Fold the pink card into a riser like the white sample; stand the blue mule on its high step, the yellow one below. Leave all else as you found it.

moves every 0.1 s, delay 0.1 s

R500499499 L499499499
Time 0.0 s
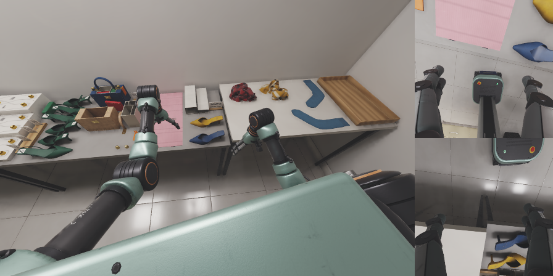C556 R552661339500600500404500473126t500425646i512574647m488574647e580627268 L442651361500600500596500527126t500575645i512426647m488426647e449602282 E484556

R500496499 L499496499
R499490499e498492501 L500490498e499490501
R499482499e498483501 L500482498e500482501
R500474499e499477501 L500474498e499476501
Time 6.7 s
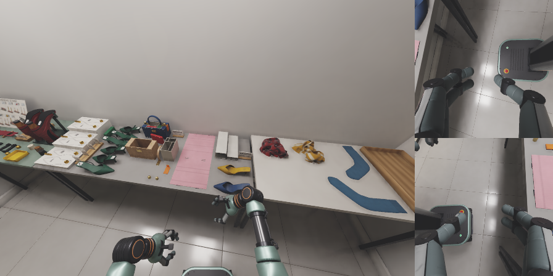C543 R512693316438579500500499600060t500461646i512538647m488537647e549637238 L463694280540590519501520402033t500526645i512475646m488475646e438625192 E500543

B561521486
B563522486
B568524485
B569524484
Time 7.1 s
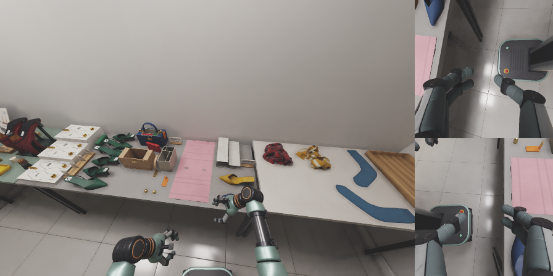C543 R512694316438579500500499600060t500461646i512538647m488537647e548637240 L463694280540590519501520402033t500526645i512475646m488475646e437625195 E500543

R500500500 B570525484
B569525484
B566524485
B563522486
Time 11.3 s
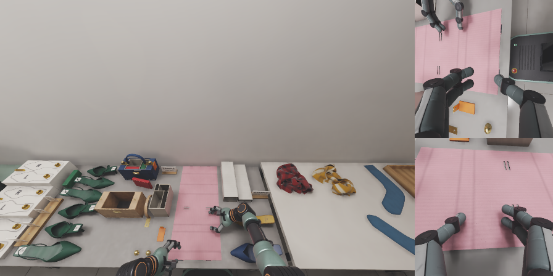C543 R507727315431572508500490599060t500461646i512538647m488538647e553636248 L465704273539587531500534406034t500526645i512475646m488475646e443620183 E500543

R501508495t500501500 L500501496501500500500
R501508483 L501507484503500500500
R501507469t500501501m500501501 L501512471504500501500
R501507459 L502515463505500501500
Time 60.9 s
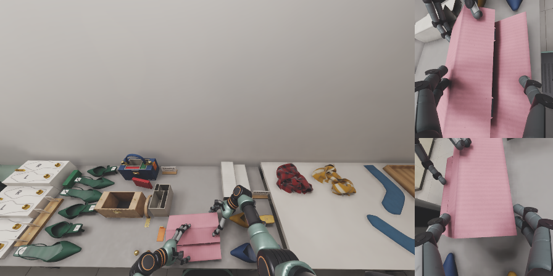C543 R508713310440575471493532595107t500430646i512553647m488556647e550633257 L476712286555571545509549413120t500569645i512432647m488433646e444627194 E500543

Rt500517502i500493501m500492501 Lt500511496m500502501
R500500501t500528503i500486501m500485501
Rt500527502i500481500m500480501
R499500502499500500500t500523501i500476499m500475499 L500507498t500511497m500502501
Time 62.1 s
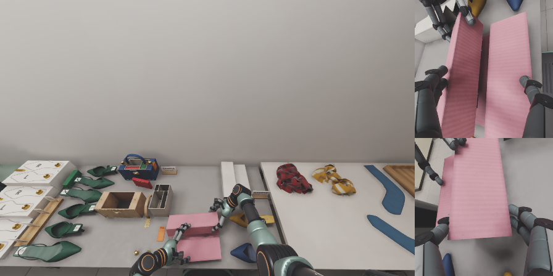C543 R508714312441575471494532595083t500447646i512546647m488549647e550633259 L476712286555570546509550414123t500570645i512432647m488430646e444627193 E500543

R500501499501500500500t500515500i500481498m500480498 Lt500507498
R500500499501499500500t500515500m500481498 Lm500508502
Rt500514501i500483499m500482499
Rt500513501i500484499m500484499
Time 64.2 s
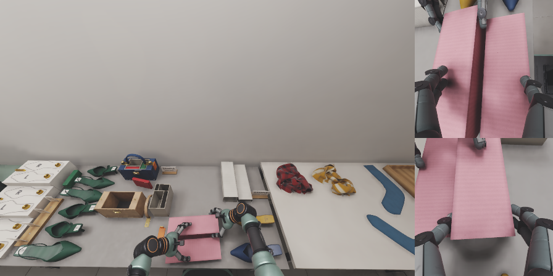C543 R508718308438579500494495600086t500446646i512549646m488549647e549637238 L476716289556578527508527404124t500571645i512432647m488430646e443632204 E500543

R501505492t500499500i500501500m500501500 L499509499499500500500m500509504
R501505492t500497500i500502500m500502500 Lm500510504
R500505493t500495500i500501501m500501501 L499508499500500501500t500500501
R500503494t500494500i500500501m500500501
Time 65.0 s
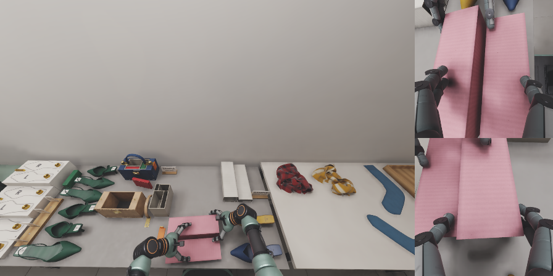C543 R509720305439579499494497600105t500439646i512561647m488561646e549637236 L476715288556578528508528404122t500571645i512433647m488430647e443631203 E500543

L500507499503500501500t500492502
R500500501m500498500
Ri500498500 L500506500t500494502
Ri500497500m500497501 Lt500496501i500499500m500505501
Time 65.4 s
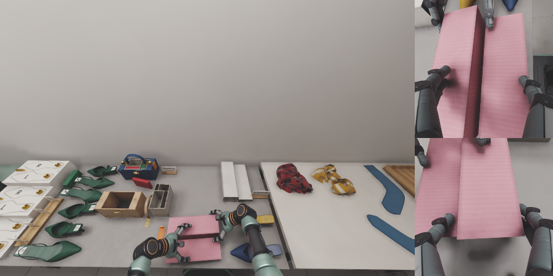C543 R509720305439579499493497600104t500440645i512561647m488561646e549637236 L476715288556578527508528404119t500569646i512437648m488430646e443631203 E500543

Lt500497501i500498500m500504501
Rt500503500i500499500 Lt500498501i500497500m500503501
Rt500511500i500501500m500499500 Lt500498501
Rt500505501i500495501m500495501 L500507501502500500500
R499500501t500512501i500487501m500488501 L500508501501500500500t500499501
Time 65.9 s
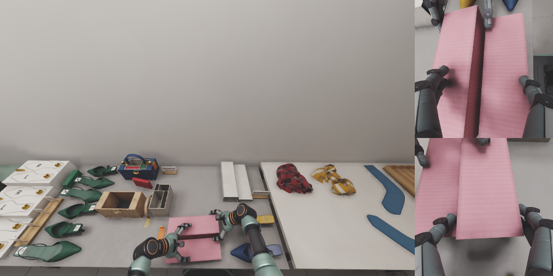C543 R509720305439579499493497600096t500447645i512560646m488560647e549637236 L476716288556578527508527404121t500569645i512434648m488429646e443631203 E500543

Rt500518501i500480502m500480502 L500508501500500501500i500499499m500503501
R500500501t500520500i500479501m500480501 Lt500498500i500500499m500504501
Rt500519498i500479500m500480500 Lt500497501i500501500m500505502
R499501499i500479500m500480500 Lt500496501m500506502
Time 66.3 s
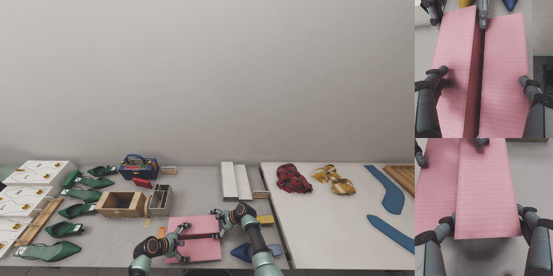C543 R509719307439579499494497600087t500451647i512555647m488555647e549637237 L476716288556578527508527404122t500570645i512434647m488428645e443631203 E500543

R499501500t500520498 Lt500497501
Rt500518498i500480500 Li500499500m500505502
hold
Lt500498501
hold
L500506501501500500500t500497501
L501498499502501500500
L503490496i500501500m500506502
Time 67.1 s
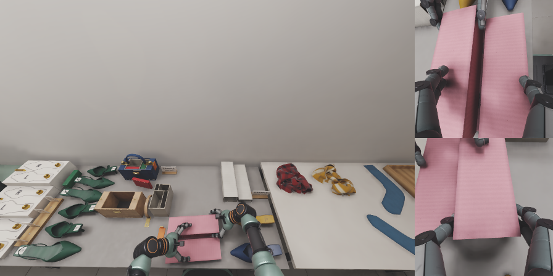C543 R509720307439579499494497600084t500453646i512554647m488554647e549637238 L476716288556578526508527404122t500569645i512433647m488428645e443631203 E500543

L507485490498501500500
Rt500518498i500483500m500484500 L509486484491501499500t500502500i500498500m500501500
R500501498 L508493484487500499500i500498499
Rt500517499m500485500 L506500487487500499500
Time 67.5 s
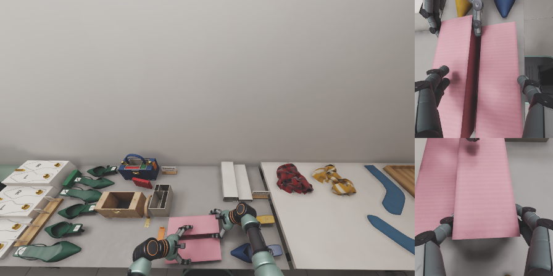C543 R509719306439579499494497600084t500452646i512553647m488553647e549637237 L479711283557580520506520402118t500568646i512433647m488433647e446630200 E500543

L503507493492500500500
Rt500516499i500484500 L501512497
R500501499i500485500m500486500 L500515499499500500500
Rt500516499m500487500 L499518499
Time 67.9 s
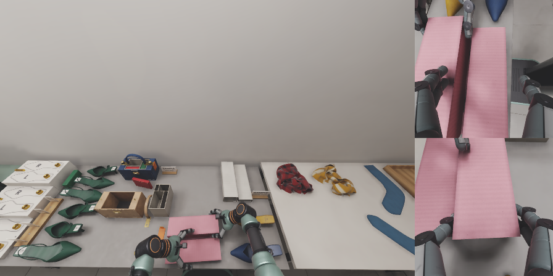C543 R509720307439579499494496600084t500452646i512553647m488553647e549637238 L480713281557581514507513401121t500569646i512432646m488431646e447630201 E500543

R500501499t500515499 L499516500
L499514501m500504502
Lm500506503
Lm500507503
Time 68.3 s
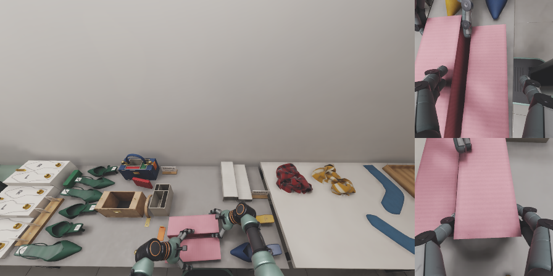C543 R508720308439579500494496600085t500453646i512555647m488554647e549637239 L480714281557580518506517402122t500569646i512432646m488428644e447630201 E500543

Rt500510500i500488501m500489501 Lm500508504
Rt500503500i500496500m500496500 L499510502m500509504
Rt500499500i500501500m500501500 L499509502m500510504
Rt500498500i500502500m500502500 L499508502m500510504
Rt500496500i500503500m500503500 L499507501m500510504
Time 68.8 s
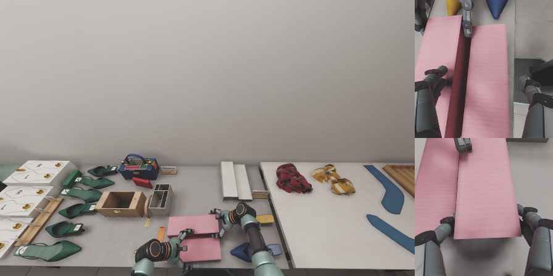C543 R508720307438579499494496600087t500452646i512556646m488555647e549637238 L480714281557580518506518402122t500569646i512432646m488429645e447630201 E500543

Rt500495500i500503500m500503500 L499506501m500511504
Rt500483499i500510500m500511500 L499505501m500511504
R500499501t500480499m500510500 L500501501m500511504
R502495500t500478497i500505500m500506500 L500498499m500511504
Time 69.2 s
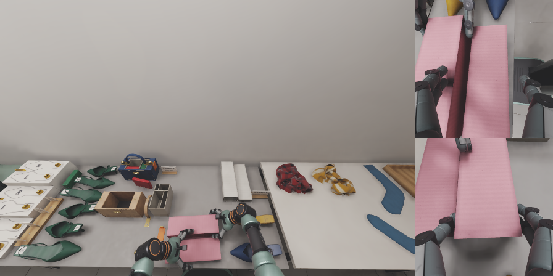C543 R509720307439579499494496600094t500449647i512561646m488560647e549637238 L480713281557580517506516401121t500569646i512432646m488430646e447630201 E500543

R505485501t500488498 L501494491
R509476501499500500500t500498499m500499500 L501492482m500510503
R511473500t500503501 L502497474
R512473500 L502505473m500496498
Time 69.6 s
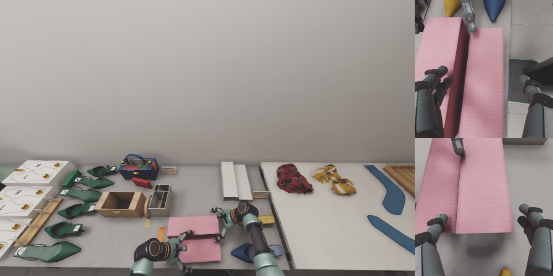C543 R511713306439579498493498600119t500430645i512566646m488566647e551637234 L480711275557581513507511401116t500569646i512432646m488440650e448628196 E500543

R512476499 L501518481m500492497
R512477499501500499500 L500527491
R511480496501500498500 L499527499
R510481493501500498500 L499520500
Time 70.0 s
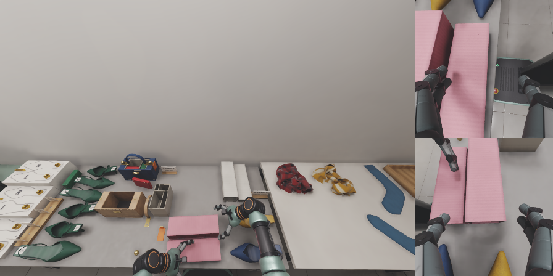C543 R516703307440580498494497600116t500433646i512566646m488566647e553637230 L481719270557581512507510401119t500569646i512432646m488434647e447628197 E500543

R513479489501500497500 L500516500
R514478487501500496500 L500516498m500499500
R510486492 L500509499
R503495499500500499500 L499498500
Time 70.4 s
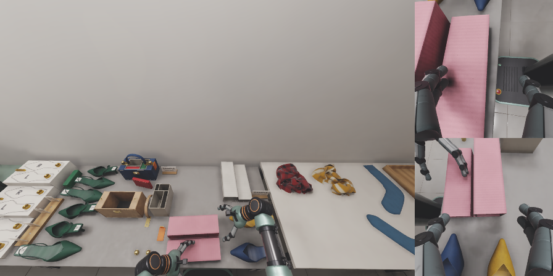C543 R521695303443582500494495600116t500433646i512566646m488566647e554637225 L480723271557580516506516401122t500569646i512432646m488429645e446629199 E500543

L497481502m500505502
L495466501m500505502
L489456499498500501500m500502501
L481454497499500503500
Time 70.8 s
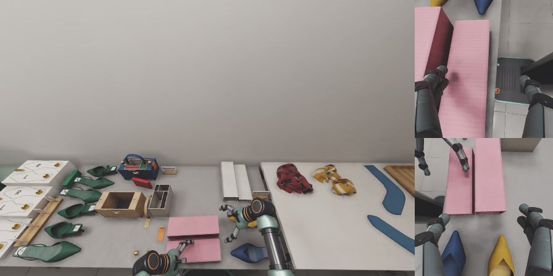C543 R522695301444583500494496600116t500433646i512566646m488566647e555636222 L479713269557581513507511401120t500569646i512432646m488432647e446625191 E500543

L475454498499500504500
L473460499499500504500
L482474500
L493490500
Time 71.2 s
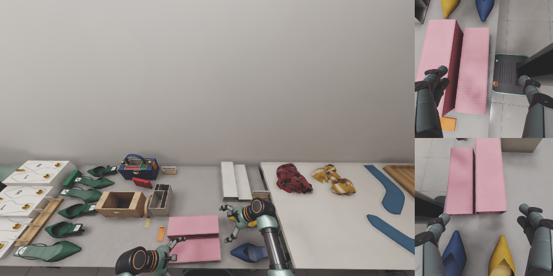C543 R522695302443582500494496600116t500433646i512566646m488566647e555636224 L469696269552584512506510401120t500569646i512432646m488432647e436622187 E500543

hold
hold
hold
hold
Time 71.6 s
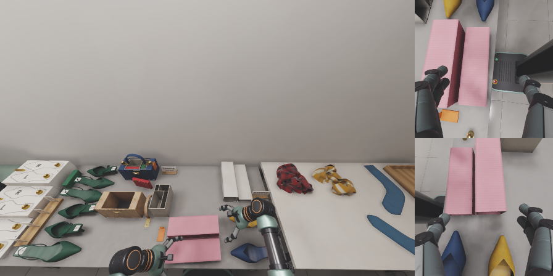C543 R522695302443583500494496600116t500433646i512566646m488566647e555636223 L469695269552584512506510401120t500569646i512432646m488432647e436622186 E500543

hold
R500500499
hold
hold
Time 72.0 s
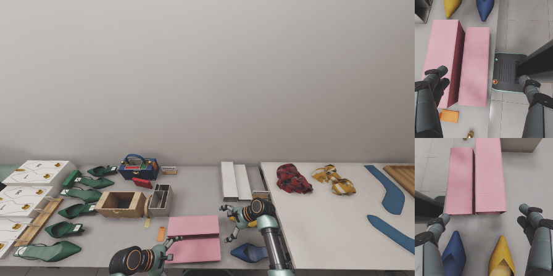C543 R522695302444583500494496600116t500433646i512566646m488566647e555636223 L469695269553584512506510401120t500569646i512432646m488432647e436622186 E500543

hold
R519497488500501497500t500508500i500491500m500492500 L493483491498500502500
R538496476501502494500t500511500i500488500m500489500 L486468480496500504500
R547496468501503492500t500510500i500488500m500489500 L482468467495501506500
R546498468501503493500t500507500i500495500m500496500 L481478459494502508500
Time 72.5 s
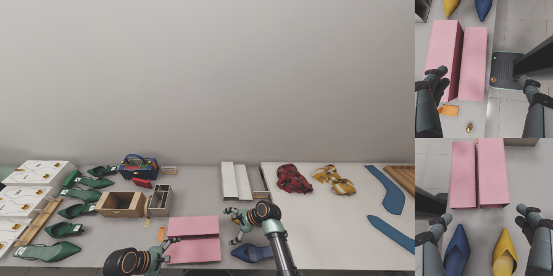C543 R532694295448586501495495600099t500441646i512557646m488558647e566635213 L465687263549587509506507400120t500569646i512432646m488432647e429616180 E500543

R546499468501503493500t500505500i500496500m500496500 L477486458492502509500
R545501469501503492500t500499501i500495501m500495501 L474491462490502510500
R544509471501502492500t500497500i500498500m500497500 L470496468489503511500
R538520475500502493500t500500499m500500499 L469499475489503512500
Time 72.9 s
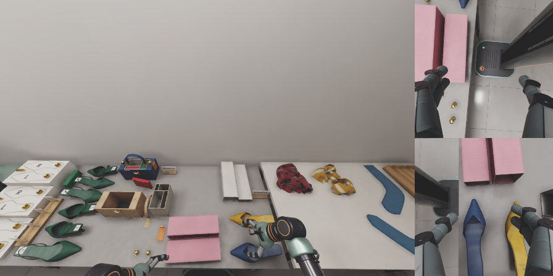C543 R551694284458591505499494600090t500445646i512551647m488552647e586626202 L455682247538593497503495400120t500569646i512432646m488432647e416605175 E500543

R526534483500502496500t500509500i500493500m500494500 L466500481488503513500
R512542492500501498500t500503500i500501500m500500499 L467499485488503512500
R503530498t500501500m500501500 L477499492492502508500
R499511501
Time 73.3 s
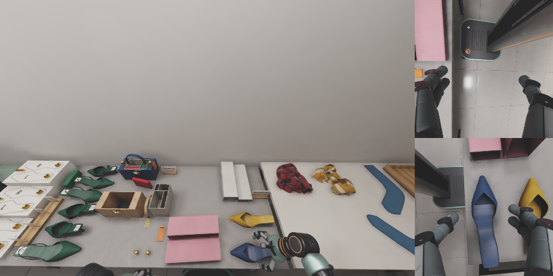C543 R560706278462592506501494600083t500449646i512548647m488549647e588624200 L443682240523596482501481402120t500569646i512432646m488432647e406603178 E500543

L499500500
R501500499
hold
L500500500
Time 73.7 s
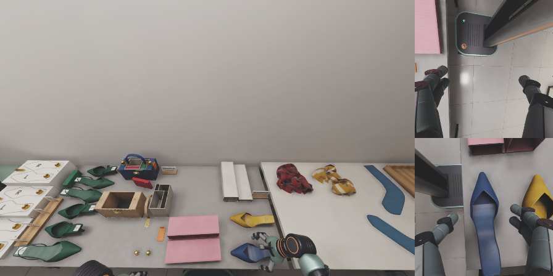C543 R560709277463593506500494600088t500447646i512552647m488552647e587625201 L440682239520596479501479402120t500569646i512432646m488432647e405603179 E500543

hold
hold
hold
hold
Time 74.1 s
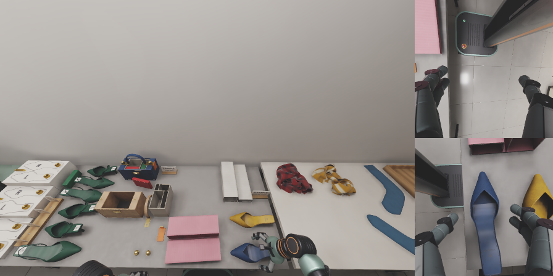C543 R560709277463593506501494600088t500447646i512552647m488552647e587625201 L440682239520596479501479402120t500569646i512432646m488432647e405603179 E500543

R493518503500499500500t500504500i500496500m500496500
R486536505t500512500i500488500m500488500
R483539505500499500500m500488500
R486532503i500488500m500488500
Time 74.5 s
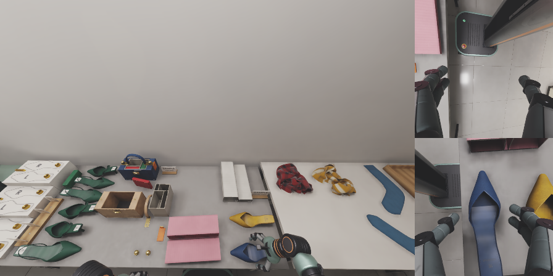C543 R557719279462593505500494600075t500454646i512545647m488545647e578630205 L440682239520596479501479402120t500569646i512432646m488432647e404603179 E500543

R491523502t500504500i500488500m500488500
R495514501t500503500i500489500m500490500
R498507500t500498500i500499500m500497500
Rt500511499i500495499m500492499
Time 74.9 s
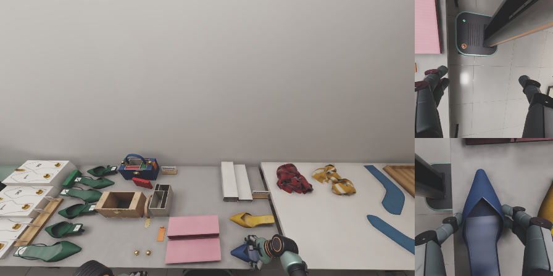C543 R553726280463593505499494600064t500455646i512535647m488537647e574632208 L440682239520596479500479402120t500569646i512432646m488432647e405603179 E500543

Rt500521496i500488497m500486497
Rt500523496i500485497m500484497
R500501499t500526495i500480496m500479496
Rt500526495i500480496m500479496
hold
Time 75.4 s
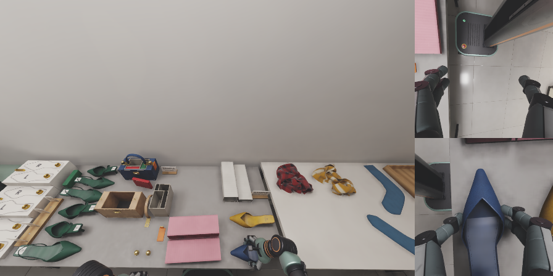C543 R553727279463593506499494600057t500459645i512533646m488534646e574632208 L440682239520596479501479402120t500569646i512432646m488432647e405603179 E500543

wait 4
R501499499
R501492499
R501481500
R500465500
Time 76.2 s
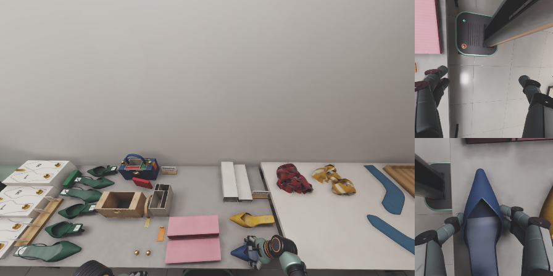C543 R553725279463593505499494600056t500460645i512532646m488534646e574631206 L440682239520596479501479402120t500569646i512432646m488432647e405603179 E500543

R500457500
R500467499
R500486500
hold
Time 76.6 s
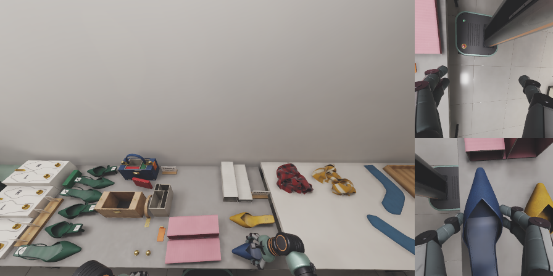C543 R553712279463593505499494600056t500460645i512532646m488534646e578629202 L440682239520596479500479402120t500569646i512432646m488432647e405603179 E500543

R500500501
hold
hold
hold
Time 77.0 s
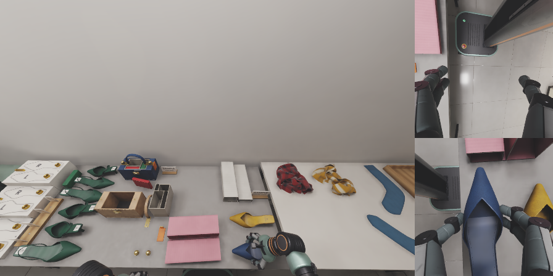C543 R553712279463593505499494600056t500460645i512532646m488534646e578629202 L440682239520596479501479402120t500569646i512432646m488432647e405603179 E500543

R501500501
hold
hold
hold
R496484506
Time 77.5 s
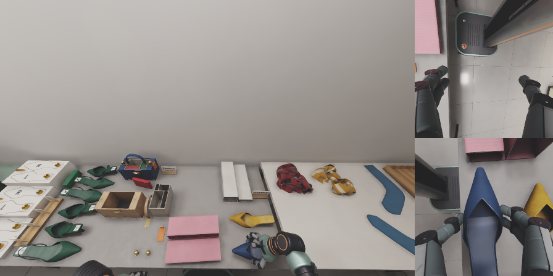C543 R553712279463593505499494600056t500460645i512532646m488534646e578629202 L440682239520596479501479402120t500569646i512432646m488432647e405603179 E500543

R490471513
R484472522
R479484528500501499500
R475493533500502500500
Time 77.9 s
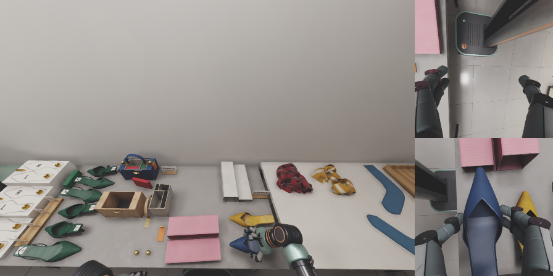C543 R547703288463593506500494600056t500460645i512532646m488534646e572632207 L440682239520596479501479402120t500569646i512432646m488432647e405603179 E500543

R474498534
R475499534500501500500
R477499531
R485499520
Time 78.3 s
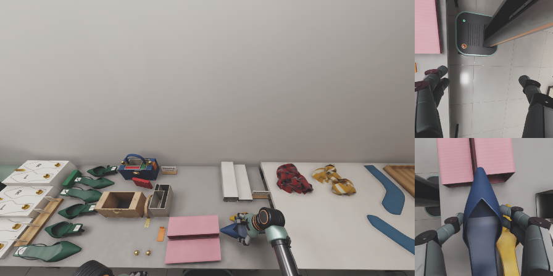C543 R537702301463593506502494600056t500460645i512532646m488534646e559636219 L440682239520596479501479402120t500569646i512432646m488432647e405603179 E500543

R494499507
hold
hold
hold
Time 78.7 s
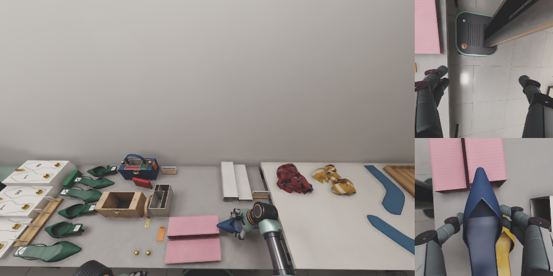C543 R535702303463593506501494600056t500460645i512532646m488534646e557636221 L440682239520596479501479402120t500569646i512432646m488432647e405603179 E500543

R501499500
hold
R502498500
hold
hold
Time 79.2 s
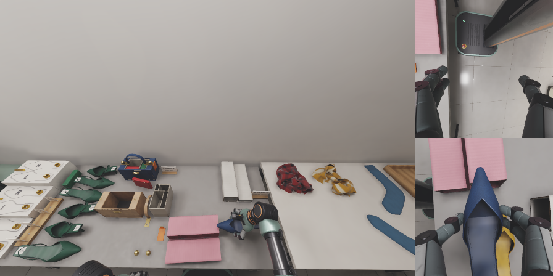C543 R536702303463593506502494600056t500460645i512532646m488534646e558636220 L441682239520596479500479402120t500569646i512432646m488432647e405603179 E500543

hold
B500503501
B501513503
B501528507
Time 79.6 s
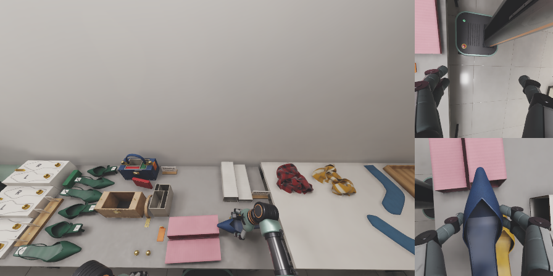C543 R535702303463593506502494600056t500460645i512532646m488534646e556636221 L440682239520596479501479402120t500569646i512432646m488432647e403603179 E500543

R497499500 L497500500500500500500 B502543511
B502553514
B502560516
B502565517
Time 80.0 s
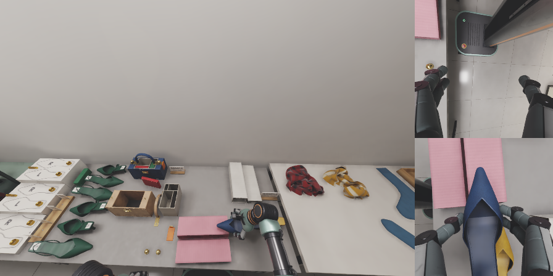C543 R535702303463593506502494600056t500460645i512532646m488534646e553636221 L440682239520596479501479402120t500569646i512432646m488432647e401603178 E500543

B502564517
L503499499 B502558515
B502549513
B502537510
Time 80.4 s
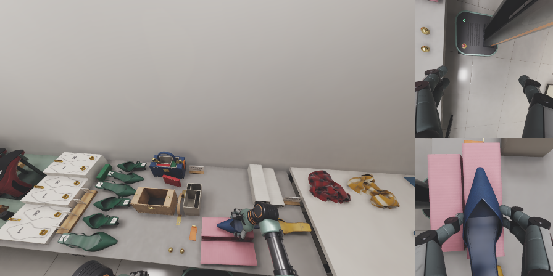C543 R536702303463593506502494600056t500460645i512532646m488534646e556636221 L441682239520596479501479402120t500569646i512432646m488432647e405603178 E500543

B501524507
hold
hold
hold
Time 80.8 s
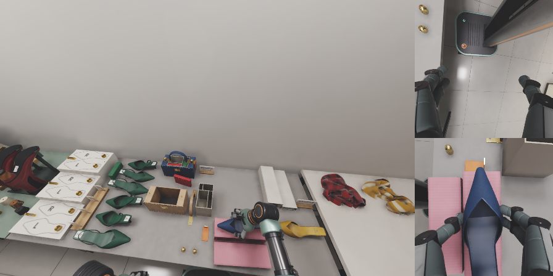C543 R537702303463593506502494600056t500460645i512532646m488534646e560636220 L442682239520596479501479402120t500569646i512432646m488432647e409604178 E500543

hold
hold
hold
hold
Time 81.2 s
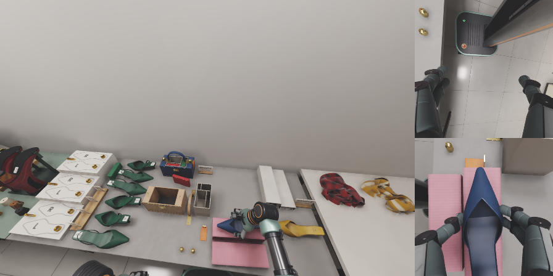C543 R535702303463593506502494600056t500460645i512532646m488534646e557636221 L440682239520596479501479402120t500569646i512432646m488432647e405603178 E500543

hold
hold
R502500500
R502507500
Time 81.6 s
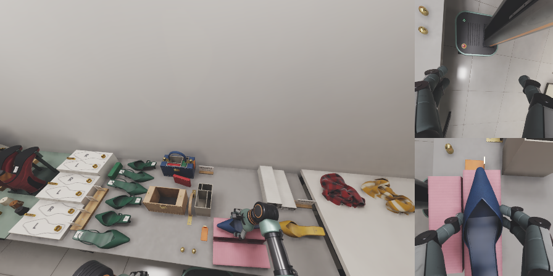C543 R536702303463593506502494600056t500460645i512532646m488534646e557636221 L441682239520596479501479402120t500569646i512432646m488432647e406603178 E500543

R502513499
R501514499
R500510500
R500505500
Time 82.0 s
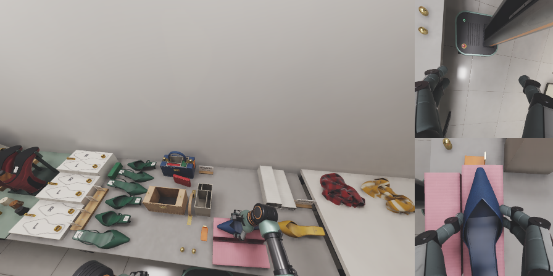C543 R536707303463593506502494600056t500460645i512532646m488534646e558636221 L441682239520596479501479402120t500569646i512432646m488432647e406603178 E500543

hold
R501499499
hold
hold
hold
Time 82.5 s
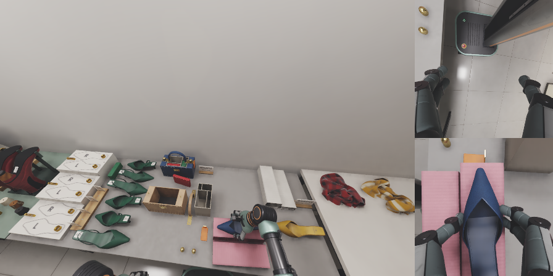C543 R536708303463593506501494600056t500460645i512532646m488534646e558636221 L441682239520596479501479402120t500569646i512432646m488432647e406603178 E500543

Rt500512499i500491499m500490499
R500500500t500501500i500499500m500499500
Rt500498500i500501500m500501500
Rt500498500i500502500m500502500
Rt500497500i500503500m500503500
Rt500494500i500511500m500510500
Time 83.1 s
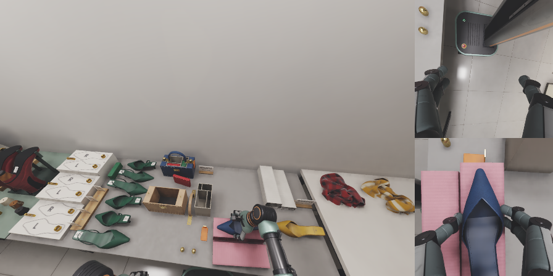C543 R536708303463593506501494600063t500456645i512535646m488537647e558636222 L441682239520596479501479402120t500569646i512432646m488432647e406603178 E500543

Rt500486500i500518500m500518500
Rt500489500i500515500m500514500
Rt500496500m500508500
Rm500501500
